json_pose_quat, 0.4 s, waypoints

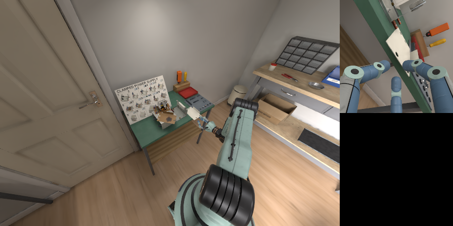R 409 -419 -1, 98 -1 -17, 9 -84 54, 25, tips 0 -20 147, 18 10 147, -18 10 146. Base. Camera 35 165 769, 56 -39 -73, -57 -82 0
{"arm": {"position": [0.409, -0.419, -0.001], "rotation": [0.185, 0.736, 0.215, 0.615], "gripper": 0.025, "thumb": [0.000, -0.020, 0.147], "index": [0.018, 0.010, 0.147], "middle": [-0.018, 0.010, 0.146]}, "base": [0.000, 0.000, 0.000]}

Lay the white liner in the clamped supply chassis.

{"arm": {"position": [0.443, -0.414, -0.001], "rotation": [0.191, 0.735, 0.221, 0.612], "index": [0.017, 0.010, 0.146], "middle": [-0.017, 0.010, 0.147]}}
